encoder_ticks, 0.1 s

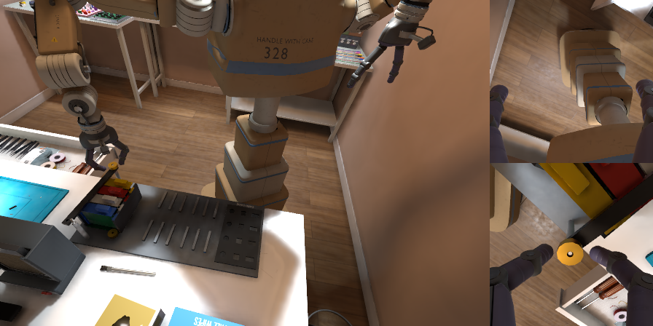R joints 62 112 -106 111 -46 -4 163, 89 -586 121, 0 0 -100, 21 -98 0, 37, tips 0 -27 146, 0 27 147. L joints 143 20 -103 119 -69 45 -78, 282 144 438, 0 0 -100, 0 -100 0, 126, tips 0 75 146, 0 -74 147. Torso joints 570. Base. Camera 682 -431 689, -61 33 -72, 38 92 11
2755,3322,840,3312,1520,1999,3908,37,0,-27,146,0,27,147,3673,2271,873,3402,1268,2563,1164,126,0,75,146,0,-74,147,570,0,0,2048

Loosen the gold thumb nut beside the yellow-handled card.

2755,3322,841,3314,1520,1997,3908,34,0,-24,146,0,24,147,3674,2271,873,3402,1268,2563,1164,126,0,75,146,0,-74,147,570,0,0,2048
